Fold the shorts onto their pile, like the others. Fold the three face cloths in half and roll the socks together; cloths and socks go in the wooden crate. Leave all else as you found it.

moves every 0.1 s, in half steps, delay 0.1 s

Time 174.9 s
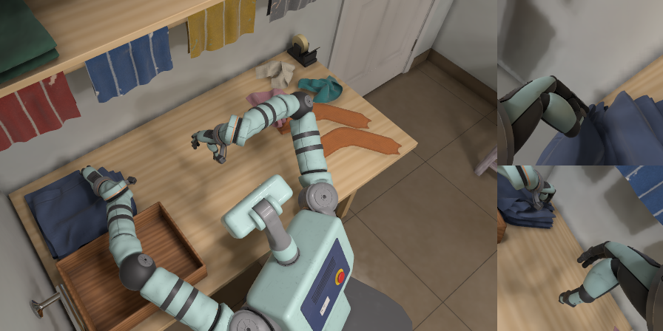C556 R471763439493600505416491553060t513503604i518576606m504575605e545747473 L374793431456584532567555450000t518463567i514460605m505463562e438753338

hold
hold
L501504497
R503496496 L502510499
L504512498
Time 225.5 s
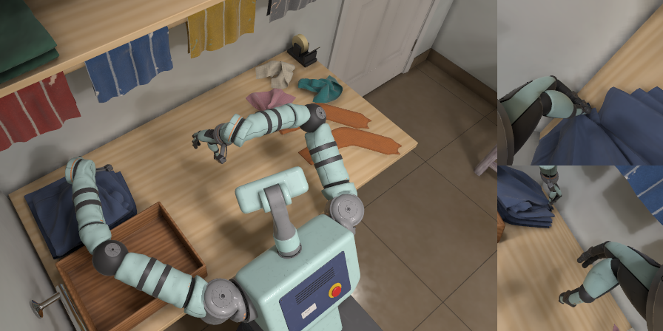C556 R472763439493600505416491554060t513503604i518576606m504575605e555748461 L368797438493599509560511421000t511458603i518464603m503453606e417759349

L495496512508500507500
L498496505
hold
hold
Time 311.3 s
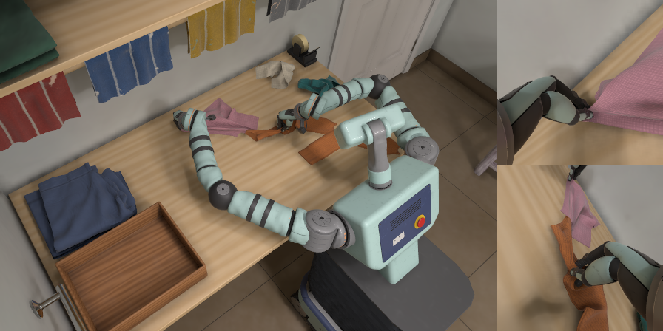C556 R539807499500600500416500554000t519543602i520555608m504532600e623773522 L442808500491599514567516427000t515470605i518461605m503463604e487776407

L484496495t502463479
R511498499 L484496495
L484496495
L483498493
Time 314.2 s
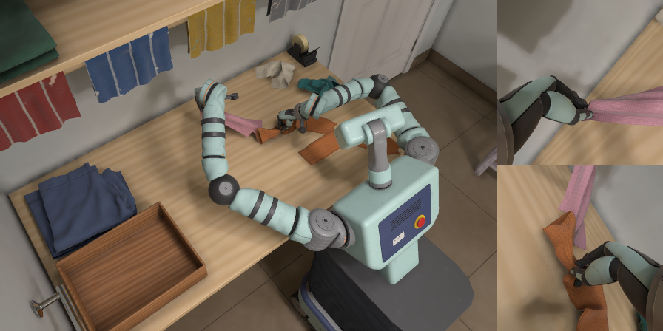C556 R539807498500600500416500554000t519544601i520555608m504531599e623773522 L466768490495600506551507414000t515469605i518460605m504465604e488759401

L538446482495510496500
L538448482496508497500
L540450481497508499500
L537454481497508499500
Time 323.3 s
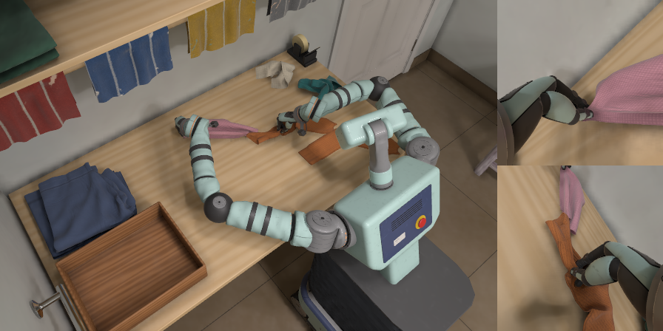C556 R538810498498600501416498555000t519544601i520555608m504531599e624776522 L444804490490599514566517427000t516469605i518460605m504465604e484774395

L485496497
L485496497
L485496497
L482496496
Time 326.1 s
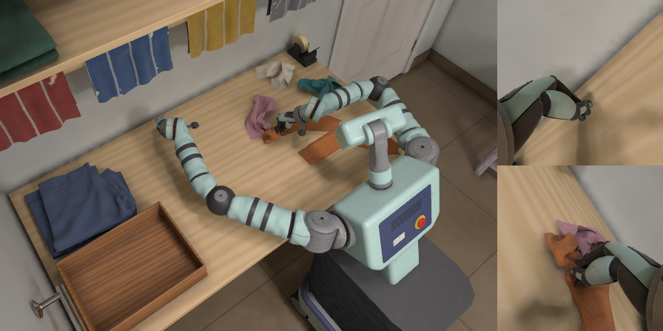C556 R538810498498600501416498554000t519544601i520556608m504532599e624776522 L428804488490599514566517427000t524457601i515465603m504466602e486776402

L493498499t492491497i500505495m500499500
L493498499t490500502i499498499m499496502
L493498499t489506504i499493502m499494503
L496496500t489505503i498493503
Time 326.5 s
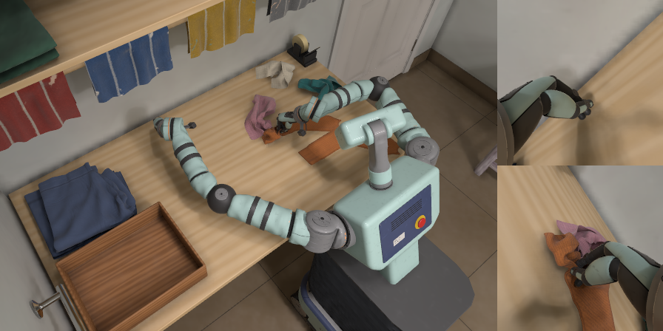C556 R538810498498600501416498554000t519544601i520556608m504532599e624776522 L425804488490599514566517427000t526457602i517467600m504464602e486776404

L496496500t491506502
L497498499i498496502m500499501
hold
Lt493506502
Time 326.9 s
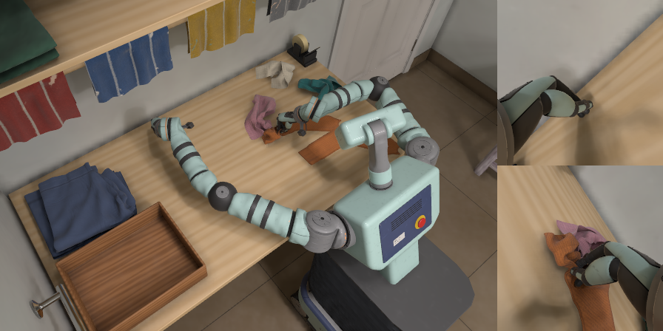C556 R538810498498600501416498554000t519544601i520556608m504532599e624776522 L423804488490599514566517427000t524457603i515463601m503460604e487776406

Li498496502
L507496501t497506503i497499501
L522490502500502500500t497512503i497491503m500494501
L536482504497506499500t494521503i497482503m500488500
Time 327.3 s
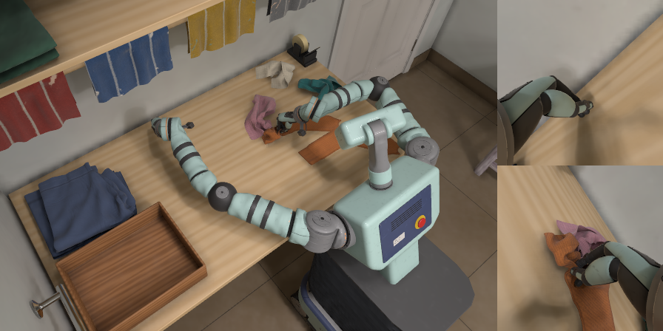C556 R538810498498600501416498554000t519544601i520556608m504532599e624776522 L424804488490599514566517427000t524458603i515463602m503459605e487776406

L547480505496508500500t496525502i496476502m500479500
L552478504496510497500t494520500i497481500m500483500e497486486
L557476506495512496500t496512499i498486499
L561476509496510497500t496505499m501496500
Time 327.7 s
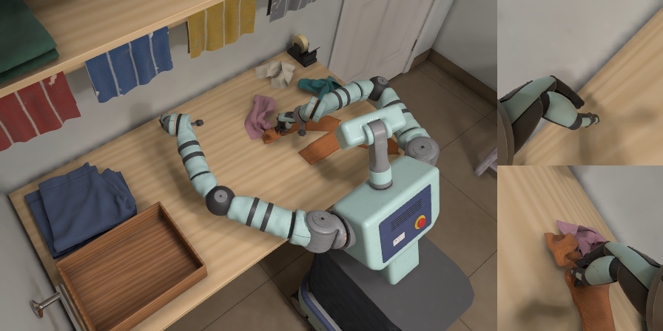C556 R538810498498600501416498554000t519544601i520556608m504532599e624776523 L434800489492599512561515422030t519482606i512441604m503439605e485774401

L565476509495512498500t497502500
L570480509494514497500i499497500m501500500
L573484509494512497500t498500500
L574486509494512497500
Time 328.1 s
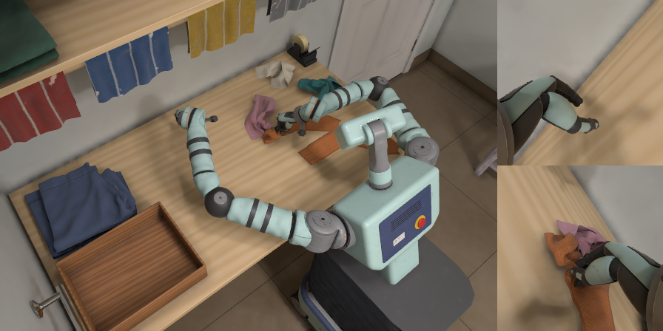C556 R538810498498600501416498554000t519544601i520556608m504532599e624776523 L449795490494599509554511416037t515486605i512437604m503435605e485771398

L579490508495514496500
L583496508496514497500
L586500509496512497500t499500500
L586500509496512497500
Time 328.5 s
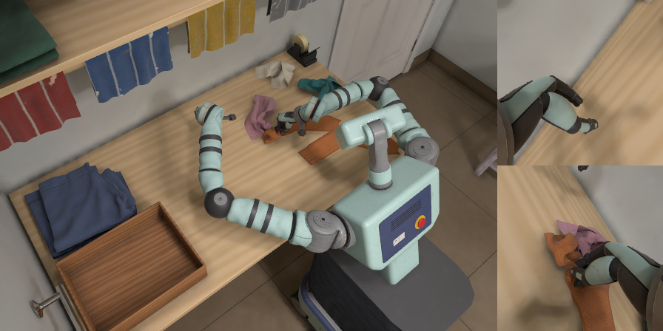C556 R538810498498600501416498554000t519544601i520556608m504532599e624776523 L467794492496600506546507411037t514485605i512437604m503435605e485769397

L586500509496512497500
L586500509496512497500e505492513
L583500508496512497500e506490515
L579500508496512497500
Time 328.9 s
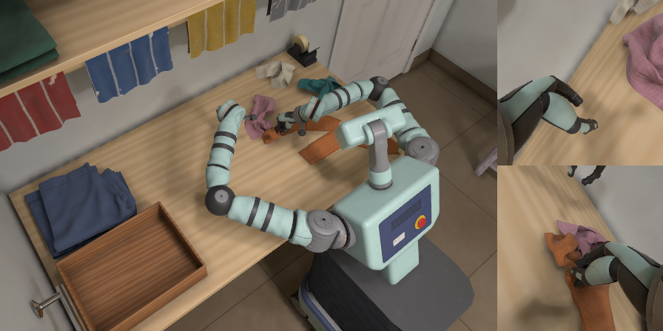C556 R538810498498600501416498554000t519544601i520556608m504532599e624776523 L486795494498600504538505407037t513486605i512437604m503435605e485767398

L573502509496510497500
L567504512497510499500
L563512512499510498500
L557524511499508498500
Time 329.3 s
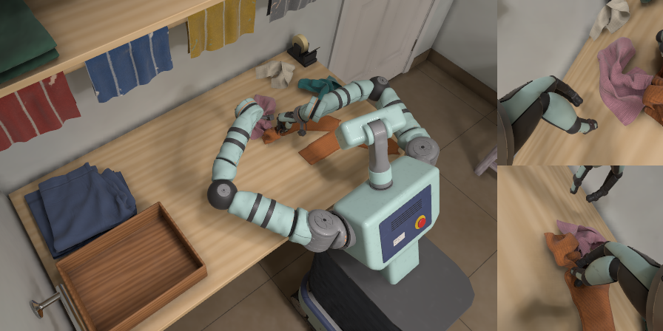C556 R538810498498600501416498554000t519544601i520556608m504532599e624776522 L501796496498600502530503405037t513486605i512437604m503435605e487766402

L543534509
L526540507500502500500
L515544503
R504514500 L507540501
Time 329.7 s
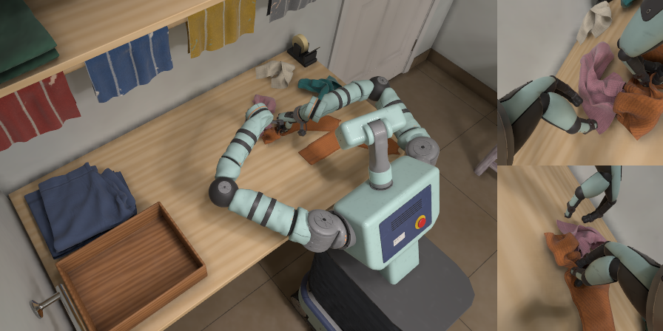C556 R538810498498600501416498554000t519544601i520556608m504532599e624776522 L509804497499600502527502404037t513486605i512437604m503435605e487769405

L504522500500502500500
Li500498501
L500498500i501499501
hold
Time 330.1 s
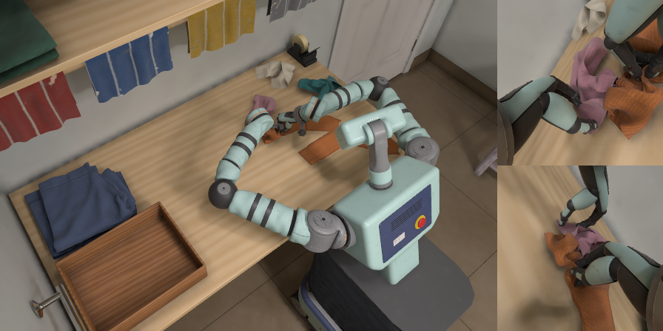C556 R538810498498600501416498554000t519544601i520556608m504532599e624776523 L510809497499600502526502404037t513486605i513436604m503435605e487772406

Li501499501
Li501499501
L500500500i501499500
L498500501i501500500
Li501500500
Li501500500
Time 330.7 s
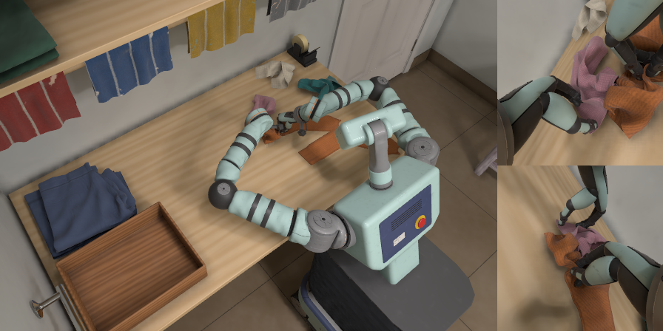C556 R538810498498600501416498554000t519544601i520556608m504532599e624776522 L510809497499600502526502404037t513486605i515436605m504436605e487772405

Li502500500
Li503500500
L501502502i502500500
L501510502
L503512501
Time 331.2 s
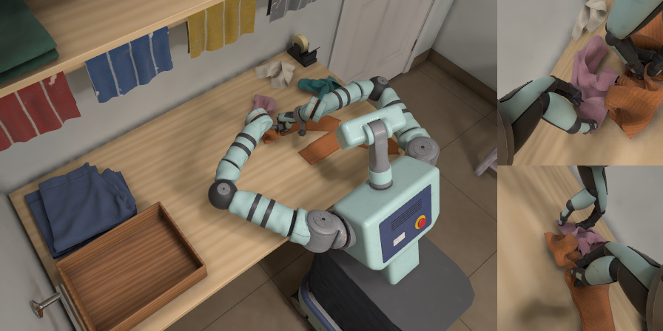C556 R538810498498600501416498554000t519544601i520556608m504532599e624776523 L509810497499600502526502404037t513486605i518436605m504436605e487772405

L503508501
Lt499499499
hold
hold
R503516501 L500504500
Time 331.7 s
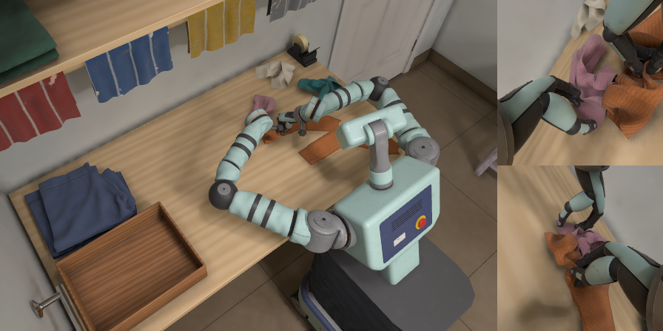C556 R538810498498600501416498554000t519544601i520556608m504532599e624776522 L510810497499600502526502404036t513485604i518436605m504436605e487773406

Lt500499500
L501502502
R504514500
Lt500499501
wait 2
Lt500495500i500504500m500505500
Lt500494500
Li500504500m500505500
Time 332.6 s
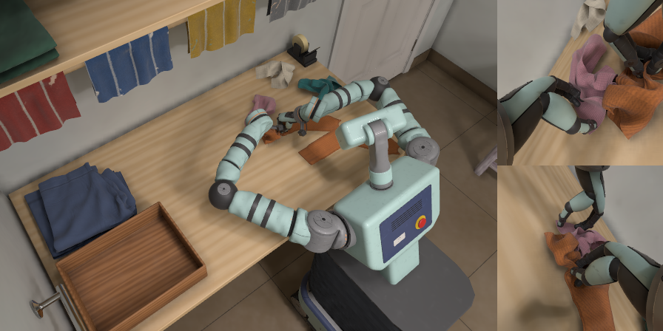C556 R538810498498600501416498554000t519544601i520556608m504532599e624776523 L510810497499600502526502404035t513485605i518437605m504437605e487773406

Lt500494500i500504500m500505500
Lt500494500i500504500m500505500
Lt500494500i500504500m500505500
L500502500t500493499i500504500m500505500
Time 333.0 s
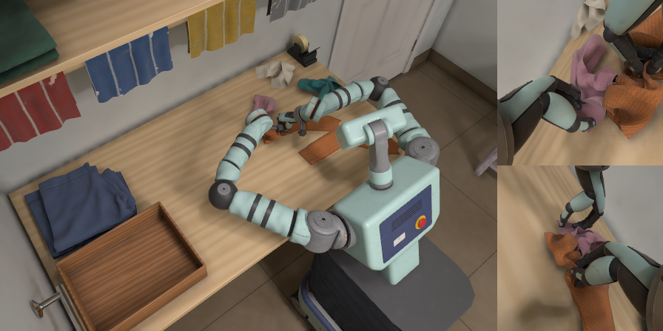C556 R538810498498600501416498554000t519544601i520556608m504532599e624776523 L510810497499600502526502404025t512481605i518442605m504444605e487773406

Lt500493499i500504500m500505500
Lt500494500i500504500m500505500
L501502502i500505500m500505500
Lt500495500i500505500m500505500
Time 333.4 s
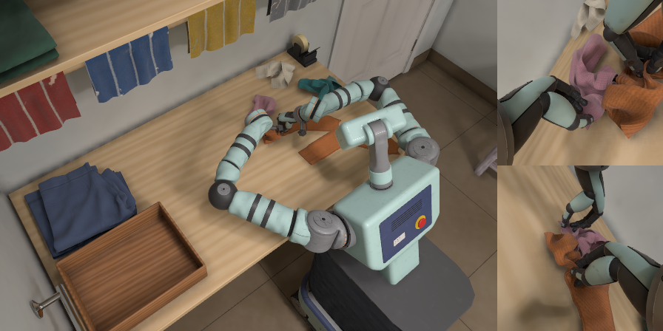C556 R538810498498600501416498554000t519544601i520556608m504532599e624776523 L509810497499600502526502404013t512475605i518447605m504450605e487773405

L501504502t500494500i500505500m500505500
Lt500493500i500505500m500506500
Lt501493500i500505500m500506500
Lt501492499i500505500m500506499
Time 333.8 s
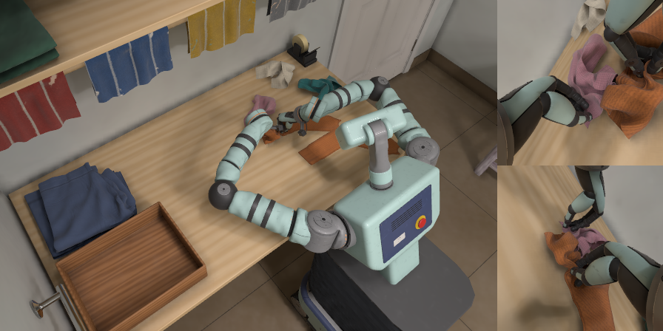C556 R538810498498600501416498554000t519544601i520556608m504532599e624776523 L509810497499600502526502404003t512470605i518453605m504456606e487773406

Lt501492499i500506499
R503516501 Lt500492499i500506499
L503502501i500502500m500501500
Lt502483493i499510496m500505497
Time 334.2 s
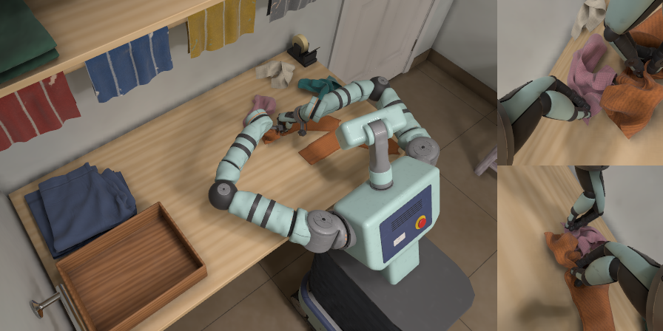C556 R538810498498600501416498554000t519544601i520556608m504532599e624776523 L509810497499600502526502404000t512465606i518457606m504460606e487773406

L501504502t504469485i497519490m501511494
Lt506463479i496525486m501513492
R504514500 Li496523487
hold
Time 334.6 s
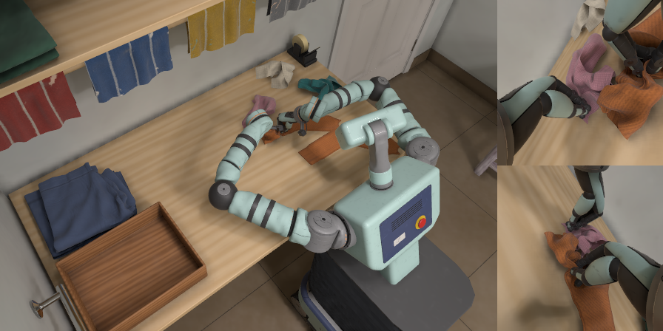C556 R538810498498600501416498554000t519544601i520555608m504532599e624776523 L509811497499600502526502404000t512458604i518460605m503462605e487773406

L502502499
Li496522487
hold
L501504502
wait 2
L502498499499496498500t505470482i496521488m501510494
L501492502499494498500t503484491i498509495m500500498
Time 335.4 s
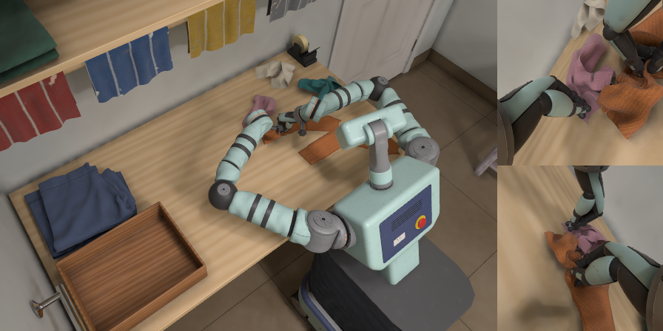C556 R538810498498600501416498554000t519544601i520556608m504532599e624776523 L509811497499600502526502404000t512457603i518460605m504463604e487773406

L501486502500492500500t501511501i500490501m499481502
L501486502500490500500t501531502i501473501m499469502
L498490505497488499500t501535502m499474502
L498492510497486499500t501528500i499480499m501486499
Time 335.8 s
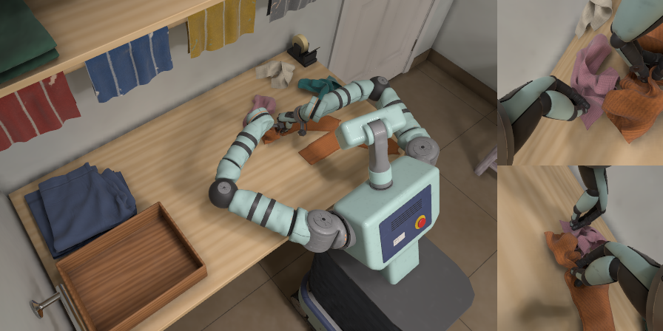C556 R538810498498600501416498554000t519544601i520556608m504532599e624776523 L509809498500600502532502405002t512464604i519450606m503448606e487771406

L499494512497486499500t500514499m501492499
L497496511497486499500m501495499
L499498507
Li500499500
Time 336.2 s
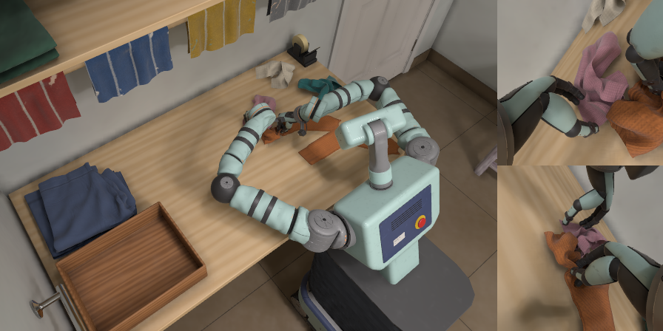C556 R538810498498600501416498554000t519544601i520556608m504532599e624776523 L509808500500600500542500409048t513491604i518430605m503431606e489770410

hold
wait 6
L499502503501500502500t500495500i500505500m500505500
L497504504503500501500t501490500i500506500m500503500
L496504505503500501500t500498500i500502500
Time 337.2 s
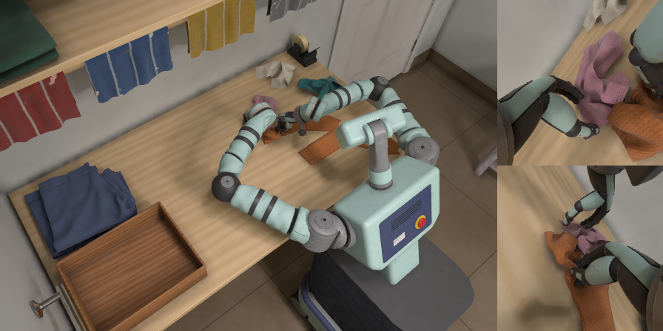C556 R538810498498600501416498554000t519544601i520556608m504532599e624776523 L508808500500600500543500410049t513492604i518431605m503430605e489770410

L496504505t500494500i500504500m500502500
L499502503501500502500t500501500i500500501
Li499500500
Li500499500
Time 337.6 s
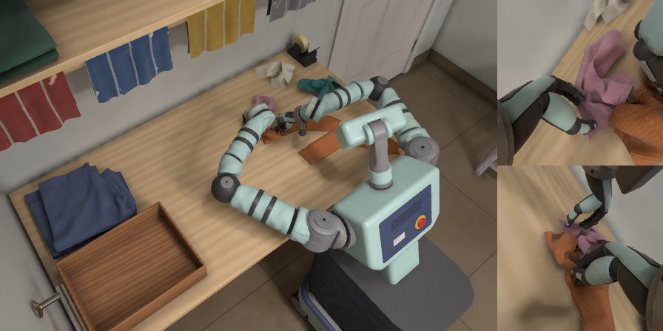C556 R538810498498600501416498554000t519544601i520556608m504532599e624776523 L507809501499600502543502410038t513485604i518435605m504434605e489771410

Lt500501500
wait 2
L500502500
L501508502
L503510501
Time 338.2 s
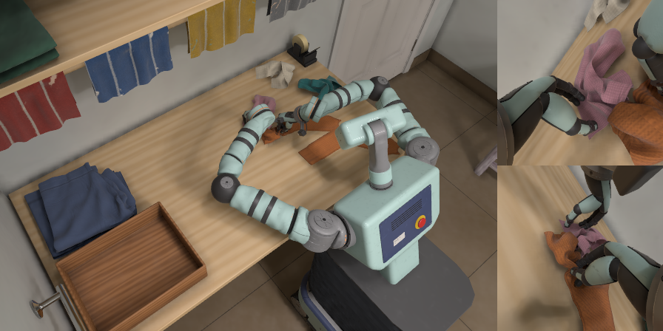C556 R538810498498600501416498554000t519544601i520556608m504532599e624776523 L507810501499600502543502410040t513487604i518435605m504434605e489771410

L502508499
L502508499
hold
L501506502
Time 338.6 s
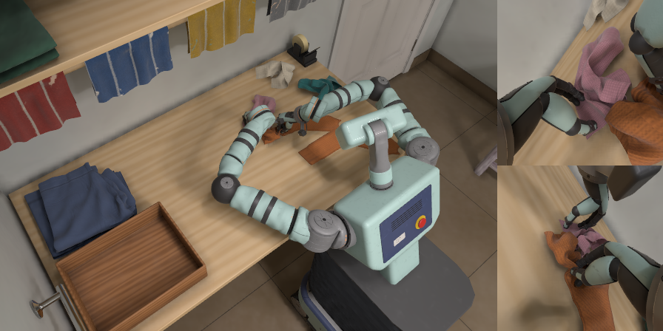C556 R538810498498600501416498554000t519544601i520556608m504532599e624776523 L507810501499600502543502410039t513486604i518435605m504434605e489772410

hold
R503516501
L500504500
R503514501
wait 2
Lt500495500i500505500m500505500
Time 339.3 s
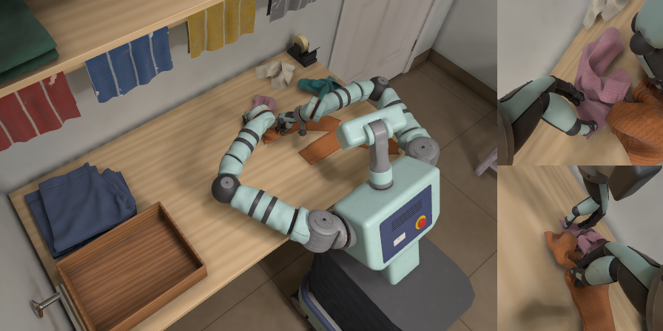C556 R538810498498600501416498554000t519544601i520555608m504532599e624776523 L507810501499600501543502410040t513487604i518435605m504434605e489772410

hold
Li500505500m500505500
Lt500496500i500505500m500505500
Lt500496500i500505500m500505500
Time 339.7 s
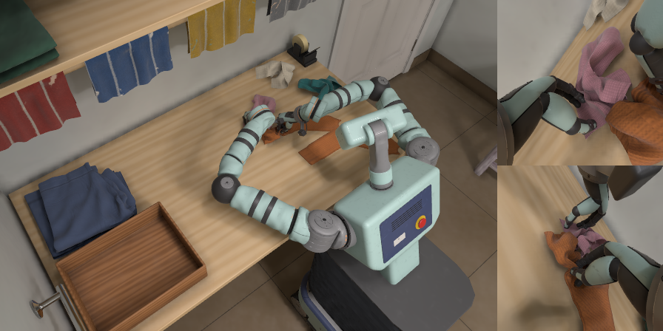C556 R538810498498600501416498554000t519544601i520555608m504532599e624776523 L507810501499600501543502410032t513485604i518440605m504439605e489772410

Lt500496500i500505500m500505500
Lt500495500i500506500m500505500
L501506502t500495500i500505500m500505500
Lt500495500i500506500m500505500
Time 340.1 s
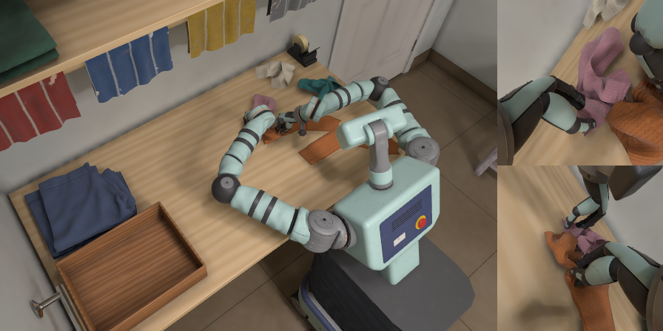C556 R538810498498600501416498554000t519544601i520555608m504532599e624776523 L507810501499600501543502410024t512483605i518446606m504445605e489772410

Lt500494500i500506500m500505500
L500506500t501494500i500506500m500505500
Lt501493500i500506500m500505500
Lt501493500i500506500m500505500
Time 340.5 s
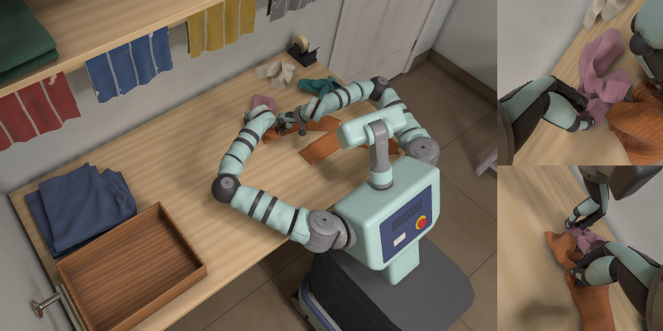C556 R538810498498600501416498554000t519544601i520555608m504532599e624776523 L507810501499600502543502410014t512479605i518453606m504451605e489772410

L501504502t500493500i500507499m500505500
Lt500493499i500507498m500505499
L500506500t500492499m500506499
L500506500t501497499m500505500
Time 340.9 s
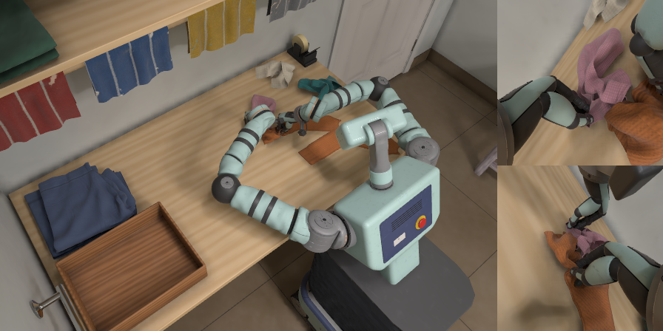C556 R538810498498600501416498554000t519544601i520555608m504532599e624776523 L507810501499600502543502410004t512475605i518459605m504457605e489772410

Lt501496499m500503500
Lt502483495i498510496m500503498
Lt504471488i497517491m501507495
Lt506463481i496522486m501510493
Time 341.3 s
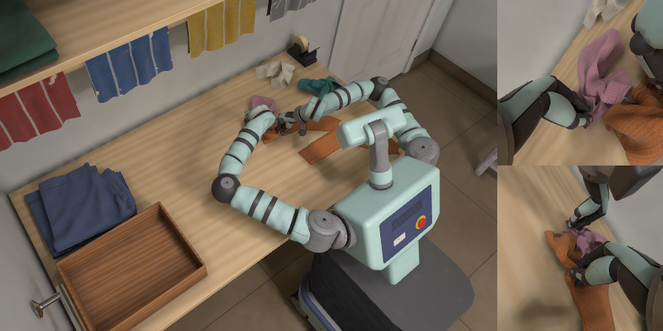C556 R538810498498600501416498554000t519544601i520555608m504532599e624776523 L507810501499600502543502410000t510473605i518462604m503460605e489772410

hold
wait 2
L500506500t507464481
hold
hold
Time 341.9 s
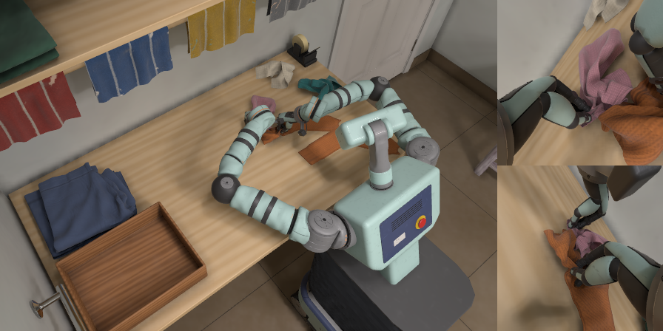C556 R538810498498600501416498554000t519544601i520555608m504532599e624776523 L507810501499600502543502410000t510472604i518461604m504460605e489772410

L500504500
L499500498
L497496499
L497492499
L496490497
L496488497
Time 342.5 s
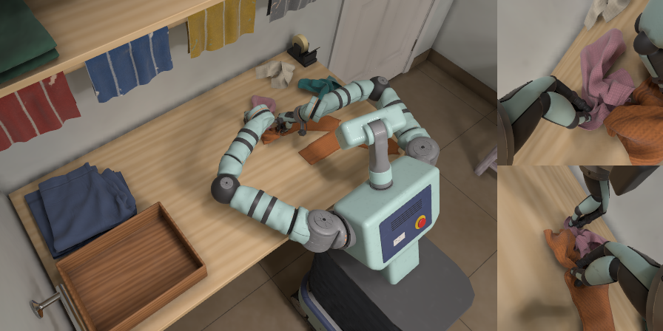C556 R538810498498600501416498554000t519544601i520555608m504532599e624776523 L507810501499600502543502410000t510471604i518461604m504460605e489771410

L495490498
L495492498499500498500
L496494497
L496496497
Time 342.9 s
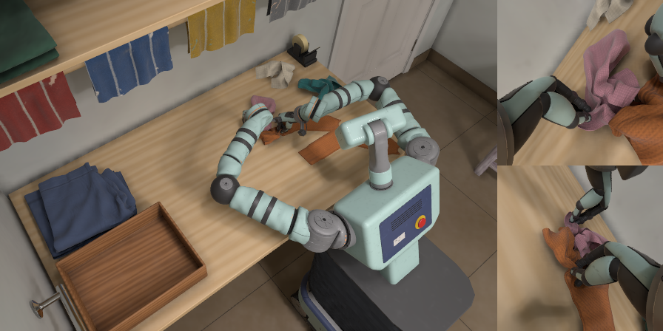C556 R538810498498600501416498554000t519544601i520555608m504532599e624776523 L505808500500600501543501410000t510471604i518461604m504460605e488771409

L494496497
L493498495
L493498495
L491498496
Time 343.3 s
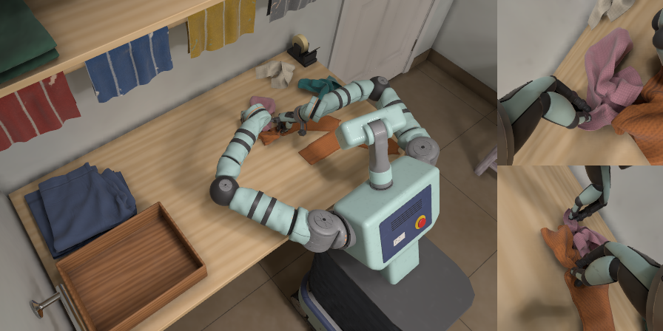C556 R538810498498600501416498554000t519544601i520555608m504532599e624776523 L504807499500600501543501410000t510471604i518461604m504460605e488770408

L491498496
L491498496
L493498495
L493500495
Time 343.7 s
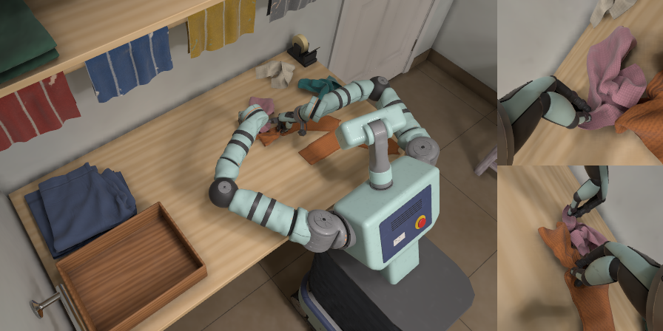C556 R538810498498600501416498554000t519544601i520555608m504532599e624776523 L502807498500600501543501410000t510471604i518461604m504460605e487770406

L491500496
L491498496
L491498496
L493498495
